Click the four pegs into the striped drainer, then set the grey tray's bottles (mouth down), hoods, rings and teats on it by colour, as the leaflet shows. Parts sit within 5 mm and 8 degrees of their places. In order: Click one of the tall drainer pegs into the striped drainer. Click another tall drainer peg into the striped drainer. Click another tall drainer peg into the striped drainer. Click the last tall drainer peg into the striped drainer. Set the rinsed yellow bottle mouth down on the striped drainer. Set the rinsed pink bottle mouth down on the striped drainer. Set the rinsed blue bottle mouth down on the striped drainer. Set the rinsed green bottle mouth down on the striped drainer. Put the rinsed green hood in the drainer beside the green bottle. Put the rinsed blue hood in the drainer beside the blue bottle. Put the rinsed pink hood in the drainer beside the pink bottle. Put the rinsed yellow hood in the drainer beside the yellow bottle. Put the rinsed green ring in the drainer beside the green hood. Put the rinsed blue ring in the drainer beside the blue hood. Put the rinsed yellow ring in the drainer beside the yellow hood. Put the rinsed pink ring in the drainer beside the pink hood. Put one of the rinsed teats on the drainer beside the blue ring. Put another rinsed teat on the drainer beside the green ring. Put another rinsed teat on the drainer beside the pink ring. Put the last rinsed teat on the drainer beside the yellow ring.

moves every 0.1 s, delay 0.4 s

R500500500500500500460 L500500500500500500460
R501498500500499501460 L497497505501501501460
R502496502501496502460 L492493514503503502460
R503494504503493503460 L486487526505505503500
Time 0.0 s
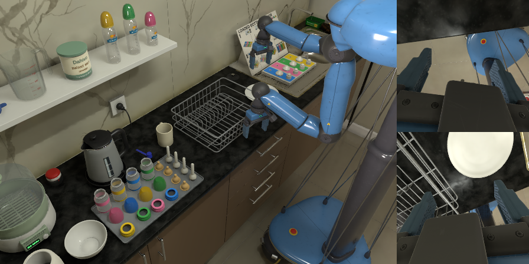C541 R585730649500600500588500547094e652679606 L568757544500600500588500547094e634724508

R503491505503490504463 L482482537507508505460
R504488506504488505500 L480477544508509506466
R505487507504486506500 L482474548509510506500
R504487508504486507500 L487473550510510505500
R504486507505486507500 L492472551510510505500
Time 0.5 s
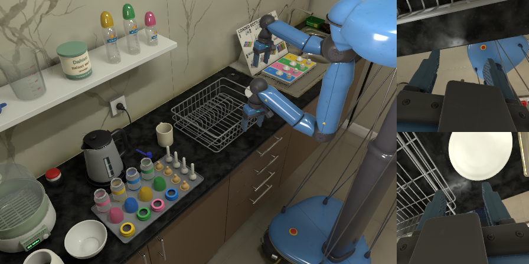C541 R585728650496600503585502553051e654682606 L563753553496600506591501542063e630725510

R505487507505486506500 L497471550509511504500
R505486507505486506500 L502471550509512503500
R505486506504486506500 L508472550510512503500
R504486506504486507500 L513472550509513502500
R505487507504486507500 L519473548509514501500
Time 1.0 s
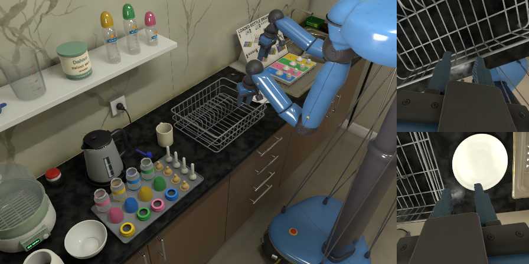C541 R588721654483598508567506574036e659689606 L556739580489597524597505524036e616725520

R505486507505486506500 L525474546509514500500
R505486506505486506500 L530476544508514500500
R505487506504486507500 L534477541507514499500
R506492507504486506500 L537479538507514498500
R506498507504487506500 L539481534507514498500
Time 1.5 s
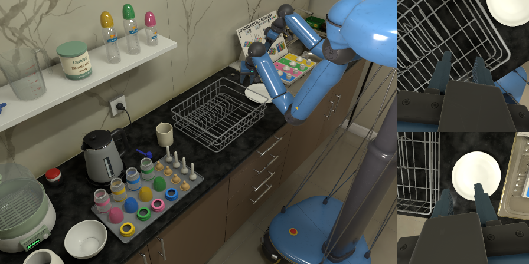C541 R590713657468594510544506590036e664693607 L563724607493591541600507501036e607721534

R503503504503490505500 L536485526505512498500
R501505501503493504500 L528489518503509498500
R500503500502495502500 L516494510502505499500
L506497503
hold
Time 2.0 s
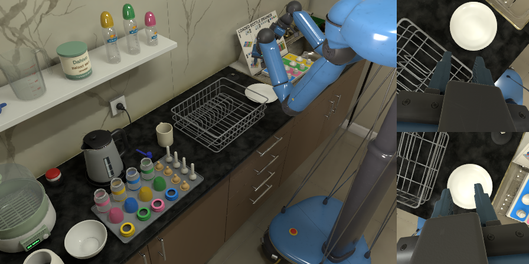C541 R593709661455589508520502598036e670696609 L582713628507585552597507476036e606718545

hold
hold
B500502503
B500506512
R499500499 B499511523
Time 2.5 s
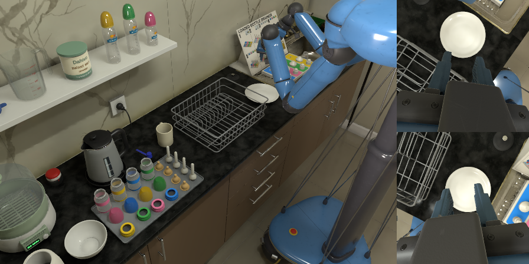C541 R593710661453588507513500599036e672698609 L588710632512584554595506470036e607717548

B498517534
B497523545
B497528554
B496531562
B496534569
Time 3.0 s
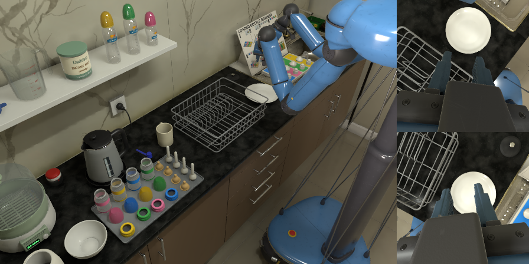C541 R584711656452588504509500600036e666698607 L581710626509584554596506474036e604717544

B495536573
B495537576
B494538577
B495538577
B495536574
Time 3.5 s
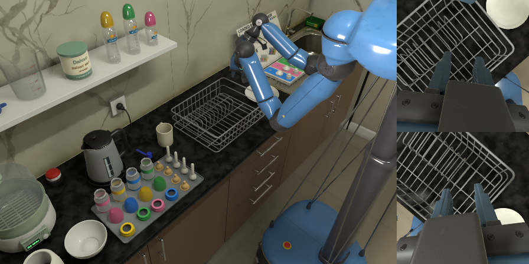C541 R542711619453588493486500599036e636698593 L545710589497584555600506497036e588717518

B495534570
L502499501 B496532563
B497528556
B497523547
B498518537
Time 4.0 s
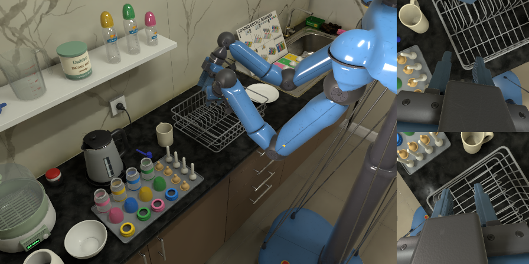C541 R504711562457588480458500591036e601698564 L516711534481584552596506526036e577717478

B499513526
B500507515
hold
hold
hold
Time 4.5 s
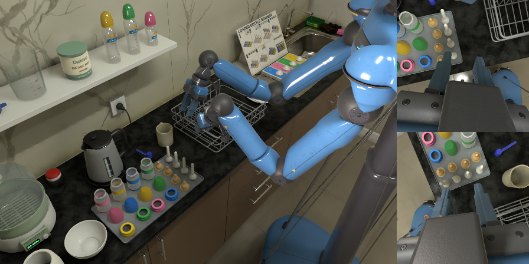C541 R489710521461588473442500582036e583698538 L506710496472583548590506543036e576717450

hold
hold
hold
R500501499 L500501499
R500506501e500506500 L500506501e500506500
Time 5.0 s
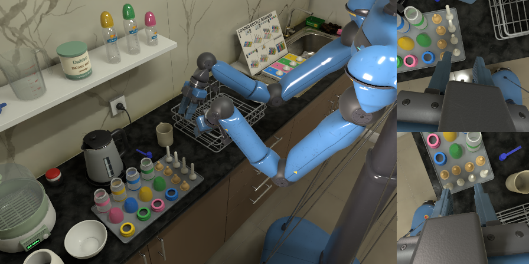C541 R489711518461588472441500581036e581698535 L506710494471584547589506544036e577717446

R501513502e500513500 L501513501e500513500
R501519501e500519500 L501519501e500519500
R500524500e501522500 L500523500e502522499
R499525499e501522500 L500525499e503522499
R500522499e501521500 L500522499e501521499
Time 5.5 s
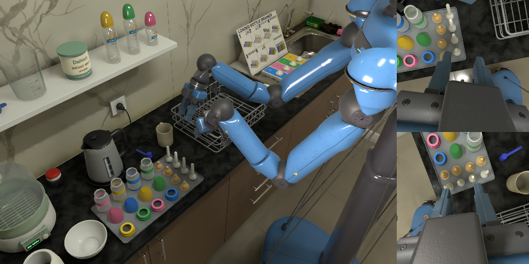C541 R489713518461588472441500581036e581699535 L506712493471584547589506544036e577718446

R501519499e500520500 L500520500e500520500
R501519500e500520500 L500519500e500520500
R500519501e500520500 L501519500e500520500
R500520501e500520500 L501520500e500520500
R500520500e500520500 L500520500e500520500
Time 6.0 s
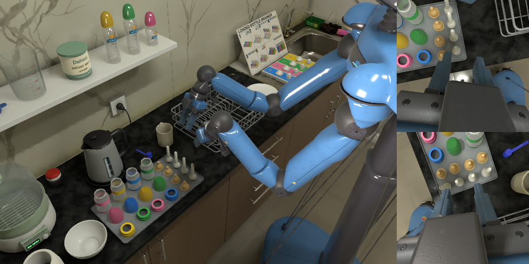C541 R489725518461588472441500581036e582710535 L505725493471584547589506544036e578729446

R500519499e500520500 L500519500e499520500
R500519499e500520500 L500519500e499520500
R501516500e499519500 L500517500e498519501
R501511500e498516500 L500511500e496517501
L501504500
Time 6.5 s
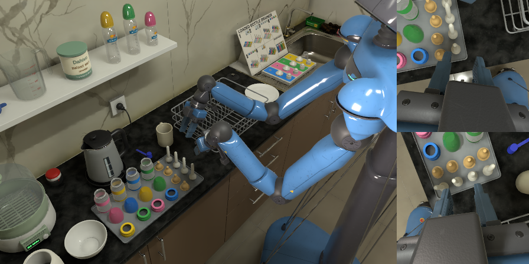C541 R489736518461588472441500581036e582721535 L505736493471584547589506544036e578740446

R500501500
hold
hold
hold
R496507503 L495508500499500499500
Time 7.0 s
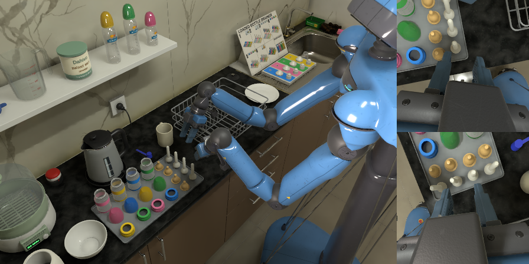C541 R488742518461588472441500581036e581730535 L505742493471584547589506544036e577749446

R491515506 L490516500499500497500
R487523506 L486524502498500496500
R485528505 L484529504497499495500
R487526502 L488526505498499496500
R491519499 L493519505499500497500
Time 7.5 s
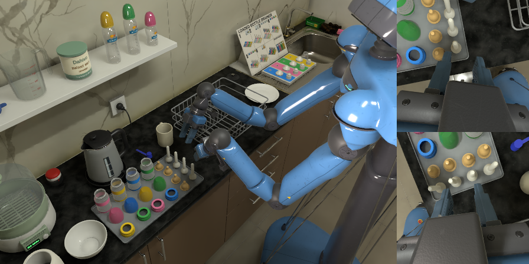C541 R488745519461588472441500581036e581730535 L504745493472584546590505544036e577748446

R496509498 L498510503
R499502499
R500499500500499500500
hold
hold
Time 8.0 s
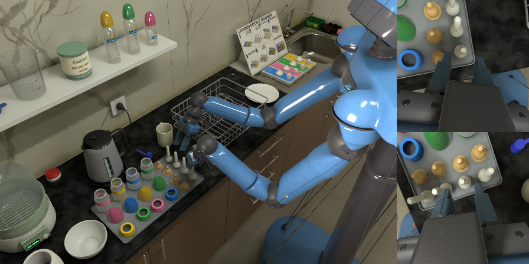C541 R481757520462588472441500581036e580728536 L498757495479588543590500544036e575748447

R497510497 L497509504
R493518494 L495518508
R491521493 L495521510
R491520493 L495520510
R494515495 L497515507
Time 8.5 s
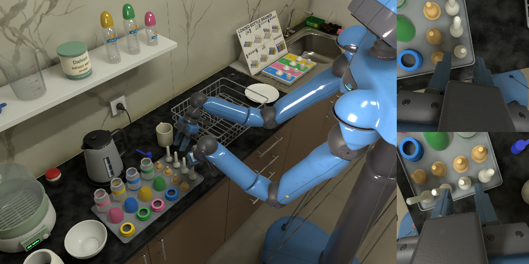C541 R481758520462588471440500580036e580728536 L498758496478588543589500545036e575748447

R496508497 L499508504
R499503499 L500503502
hold
L500500500
R500500500500500500464 L500500500500500500464
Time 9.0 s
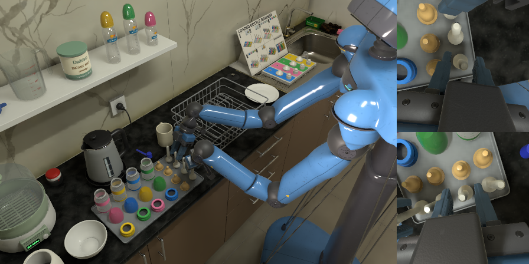C541 R476768517462588471440500580036e578726535 L495768500479588543590500545036e576748448

hold
hold
hold
hold
hold
hold
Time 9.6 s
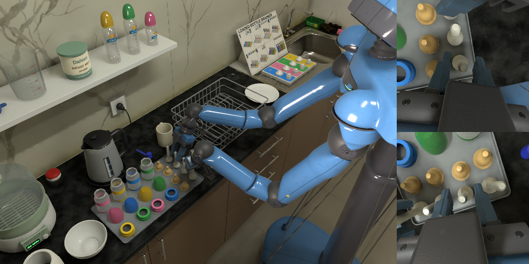C541 R476768516462588471440500580034e578726535 L495768501479588543590500545036e576748448

hold
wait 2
R500491500 L500492500
R501480501500501500500 L500483500500499500500
R502470506500506500500 L499472501500496500500
R505464513500512500500 L497464503500493500500
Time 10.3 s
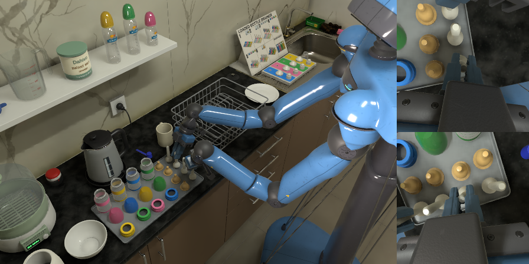C541 R476768516462588471440500580012e578726535 L495768501479588543590500545012e576748448

R508462523500516500500 L493460507499490500500
R510463531500517500500 L489458511499488500500
R507466537500518500500 L486459516500488500500
R502469540500518499500 L482461519500488500500
R495472542500518499500 L480464521500488500500
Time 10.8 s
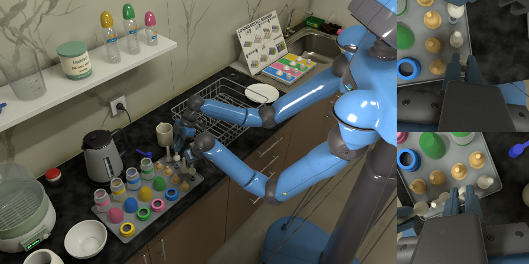C541 R477756519459588475448500585012e578726535 L495757501476588542587500550012e573746450

R491474543500518500500 L478467523500487500500
R488476544500518500500 L475472526500487500500
R486478543500517500500 L473478529501488501500
R486481542501517500500 L474489529501489501500
R487487539501516500500 L477500526500490501500
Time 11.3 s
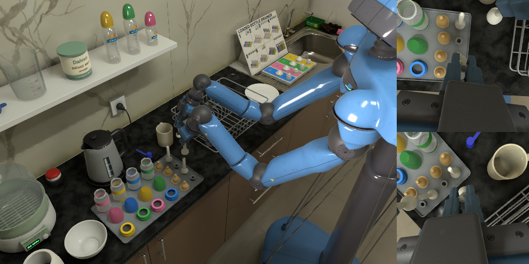C541 R479738539454588490479500598012e577724540 L486736510467588535573500568011e560735461

R491499527500512500500 L484509516500492501500
R496509515500508500500 L492513507500494500500
R499508505 L498509502
hold
R501499499500501501500 L501500499
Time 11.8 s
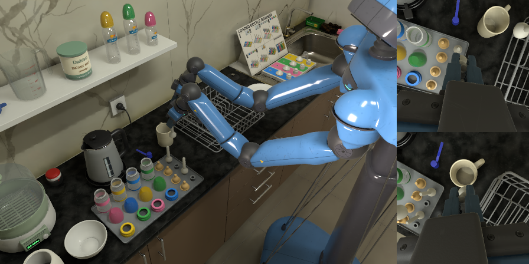C541 R472728562453588505511500599012e569713548 L472727525461588526556500583011e551720473

hold
R500500500500500500500
hold
hold
hold
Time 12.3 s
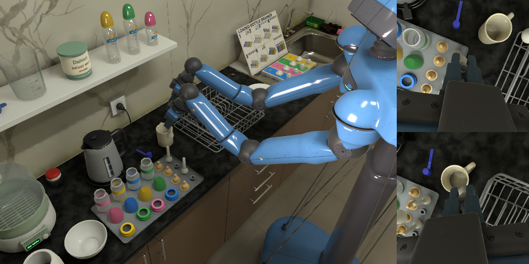C541 R471731566453588509519500598012e570713549 L470731527459588524552500586011e552719474

B500495496
B501488489
B501480482
B501472474
B501463466
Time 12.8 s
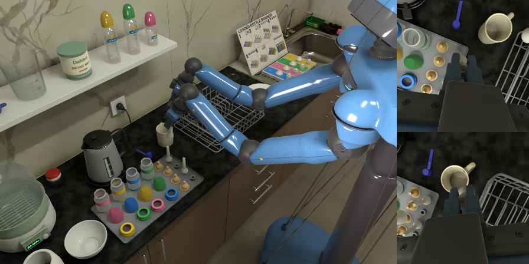C541 R471731566453588509519500598012e570713549 L470731527459588524552500586012e552719474

B501456460
B501450455
B501445450
B500441445
B500438442
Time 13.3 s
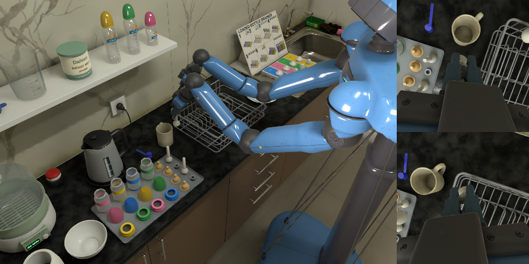C541 R482731592454588513527500596012e579713567 L478731552462588528559500581011e555719494

B500435440
B500432438
B500432437
B500434438
B500435440
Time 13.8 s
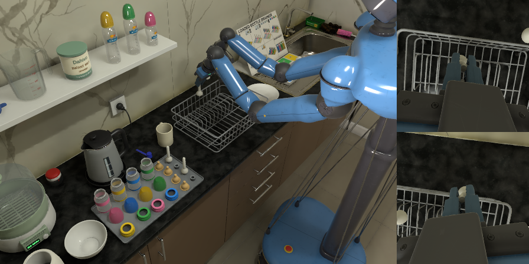C541 R518731651458588521545500589012e608713608 L506731614468588535573500568011e571719541

B500438443
L500499498501500500500 B500442446
L500499498 B500446450
B501452455
B501459461
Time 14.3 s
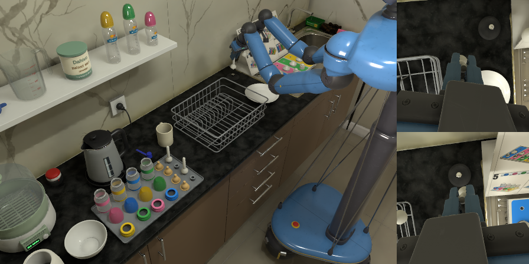C541 R576731712464588530565501576012e654713648 L556731678477588541587500549011e601719592

B501466468
L497499497 B501473476
B501481483
B501490490
hold
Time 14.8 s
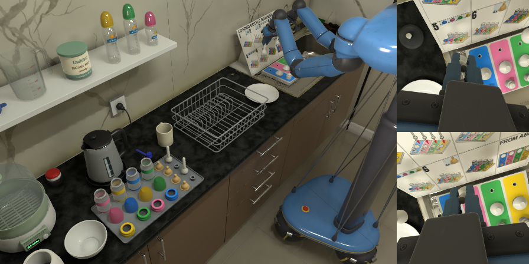C541 R630731748470588536578501563012e694713670 L604731718484588545595500532011e632720625

hold
hold
R500499499
hold
hold
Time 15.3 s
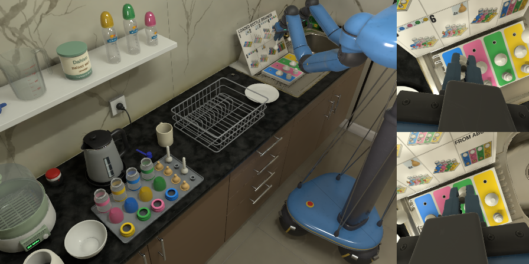C541 R648731757472588538581501558012e707713676 L621731728487588546596500527011e643720634

hold
hold
hold
R498510499 L499510499
R498522499 L498522499
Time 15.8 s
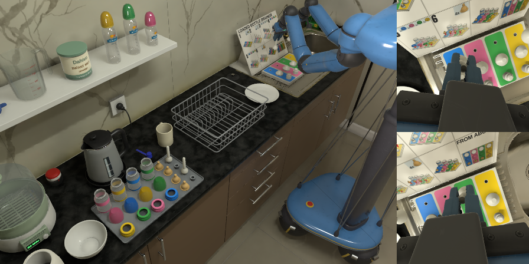C541 R647731756472588538581500558012e707713676 L620731728487588546596500527011e643720634

R497536499 L497536498
R495547498500499500500 L495546498500499500500
R494552498 L495551498
R495550498 L495550497
R497539498 L497540498
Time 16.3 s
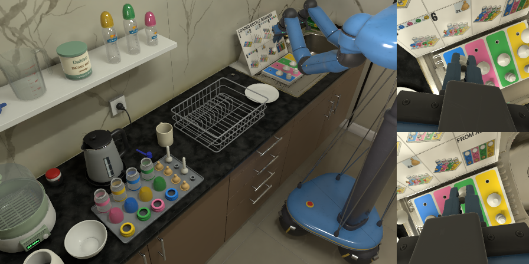C541 R646735756472588538581500558012e708715675 L619735728487588546596500527011e643722632

R499527499 L499527499
R500513500 L500513499
L501504499500499500500
hold
hold
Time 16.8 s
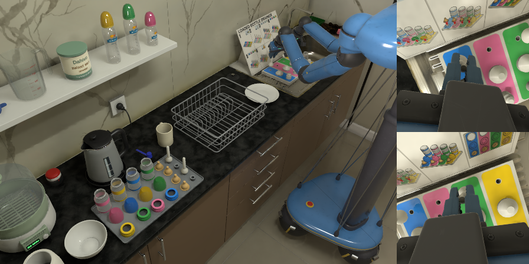C541 R644761755472588538581500559012e709721671 L617761727487588546596500528011e644730625

hold
hold
L500498500
R501499500
hold
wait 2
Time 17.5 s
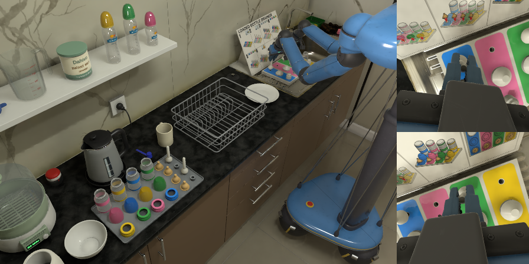C541 R644764755472588538581500559012e710721670 L617764727486588546596500529011e644731624

R501502499 L501502500
R502505500 L501504500
R502505500 L501505499
R501504500 L501504499
R500504500 L500504500
R500504500 L500504500
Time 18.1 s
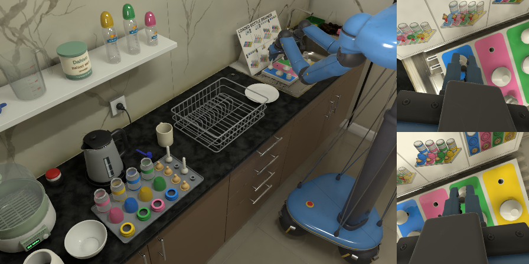C541 R644765755472588538581500559012e710722670 L617764727486588546596500529011e644731624

hold
L500503500
L500502500500500500500
L500502500
hold
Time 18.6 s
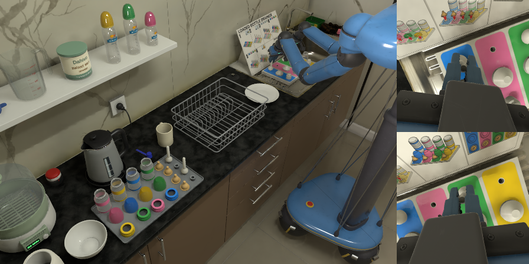C541 R645767755472588538581500559012e710722670 L617767727486588546596500529011e644731624

L500505500
L500508500
L500511500
L500512500
L500513500
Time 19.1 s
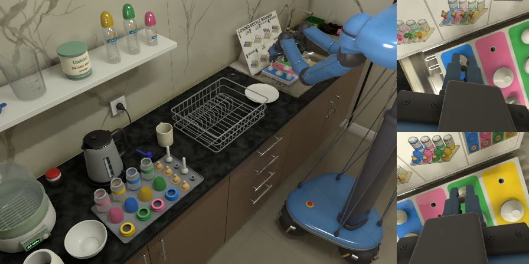C541 R645767755471588538581500559012e710722670 L617767727486588546596500529011e644731624

L500513500
L500506500
L500502500
L500501500
R500502500
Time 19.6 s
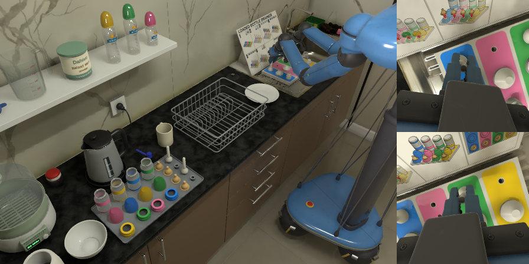C541 R645767755471587539581500559012e710722670 L617768727486587547596500529011e644732623

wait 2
R500505500
R500508500
R500510500
R500512500
R500513500
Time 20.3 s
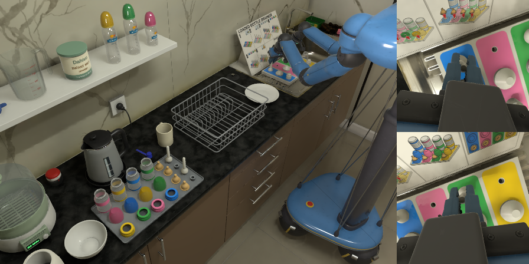C541 R645767755472588538581500559012e710722670 L617769727486587546596500529011e644732623

R500513500
R500506500
R500502500
R500501500
hold
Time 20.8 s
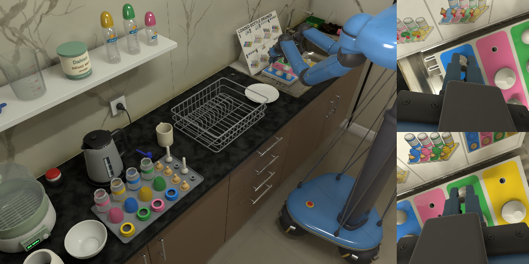C541 R645769755471588539581500559012e710722670 L617769727486587547596500529011e645732623

hold
R500501500500499500524 L500500500499500500524
R500500500
hold
hold
hold
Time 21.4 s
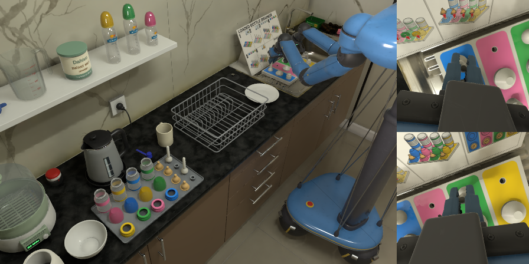C541 R645769755472588538581500559012e710722670 L617769727486587546596500529011e644732623

hold
hold
hold
R501495498 L501491495
R503491495 L503482491501502500500
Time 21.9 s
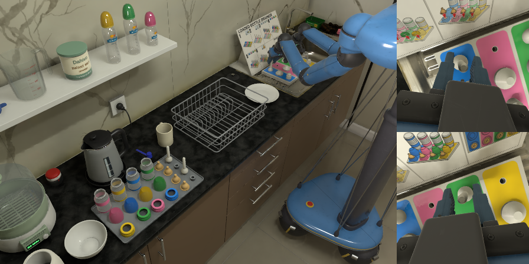C541 R645769755471588538580500560036e710723670 L617769727486588546596500529035e644732623

R504487493500499500500 L506480491501508500500
R505484493500496500500 L508481492500514500500
R504482493500493500500 L510481494500517500500
R503482494500490500500 L513481496500519500500
R502481494500488500500 L515482498499519500500
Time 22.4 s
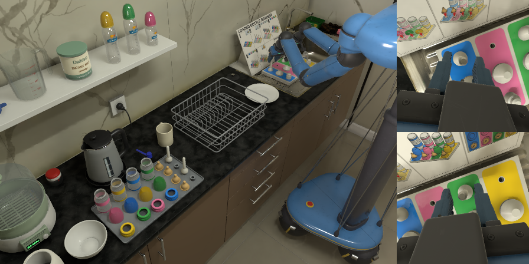C541 R645767754471588538580500560036e711723669 L618764724487588547597500526035e645733622

R502479495500488500500 L516482498499519500500
R501479495500488500500 L517482498500519500500
R501479495500488500500 L516482498500519499500
R501479496500488500500 L516482498500519499500
R501480496500489500500 L517483498500519500500
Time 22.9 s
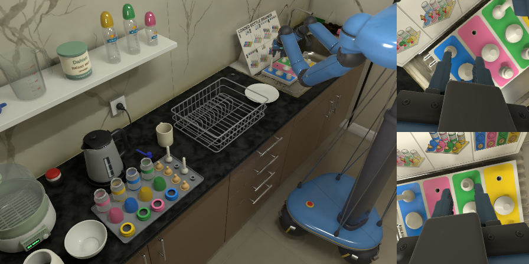C541 R647756751465588533569500573036e713726669 L625754722503588548600500493035e643733622

R501486496500490500500 L518488497500518500500
R501492496500491500500 L517494497500517500500
R501499498500494500500 L512501498500514500500
R500504499500496500500 L506506499500509500500
L501505499500504499500
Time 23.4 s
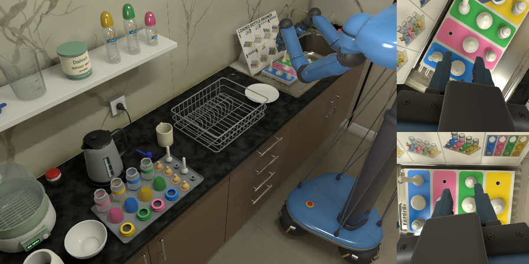C541 R647746748459588525551500586036e714723672 L634745721520588544590500457035e642729626

hold
L500500500500500500500
hold
hold
B500504504
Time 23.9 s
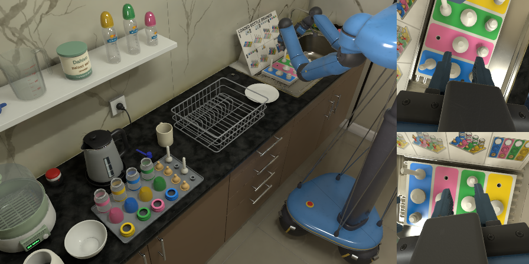C541 R648746748457588521544500590036e715723673 L638746720528587539581500442035e642727627

B499511512
B499519521
B499527530
B498535538
B496541546
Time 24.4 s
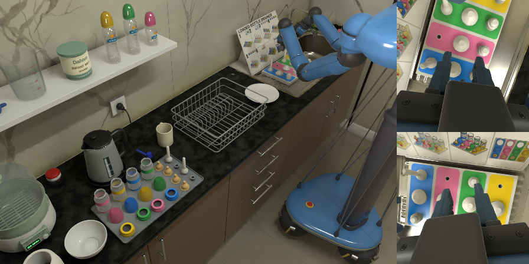C541 R646746747456588521543500590036e714723673 L637746719528588539582500443035e641727626

B496546553
B495552559
R500499498 B495556563
B494560567
B493563571
